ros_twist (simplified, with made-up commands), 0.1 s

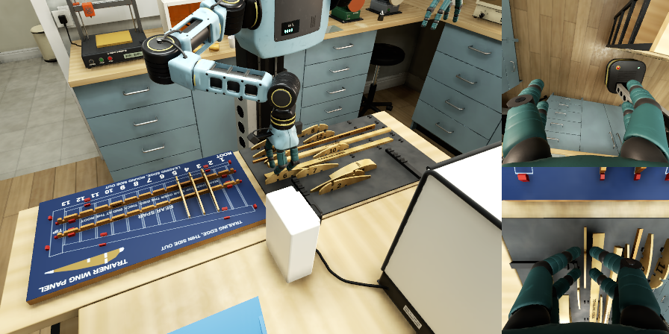R 428 -304 922, 0 0 -100, -98 19 0, 11, tips 19 -13 131, 19 14 131, -19 13 131, -19 -14 131. L 303 506 1111, 0 0 -100, 0 -100 0, 112, tips 19 66 131, 19 -66 131, -19 -66 131, -19 66 131. Base. Camera 931 -715 1482, -64 40 -66, 55 83 -3

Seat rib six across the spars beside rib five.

right_twist: {linear: {x: 0.000, y: -0.001, z: -0.055}, angular: {x: 0.00, y: 0.00, z: 0.00}}
right_gripper: {position: 0.011}
right_thumb: {thumb_x: 0.000, thumb_y: 0.000, thumb_z: 0.000}
right_index: {index_x: 0.000, index_y: 0.000, index_z: 0.000}
right_middle: {middle_x: 0.000, middle_y: 0.000, middle_z: 0.000}
right_ring: {ring_x: 0.000, ring_y: 0.000, ring_z: 0.000}
left_twist: {linear: {x: 0.000, y: 0.000, z: 0.000}, angular: {x: 0.00, y: 0.00, z: 0.00}}
left_gripper: {position: 0.112}
left_thumb: {thumb_x: 0.000, thumb_y: 0.000, thumb_z: 0.000}
left_index: {index_x: 0.000, index_y: 0.000, index_z: 0.000}
left_middle: {middle_x: 0.000, middle_y: 0.000, middle_z: 0.000}
left_ring: {ring_x: 0.000, ring_y: 0.000, ring_z: 0.000}
cmd_vel: {linear: {x: 0.000, y: 0.000}, angular: {z: 0.00}}
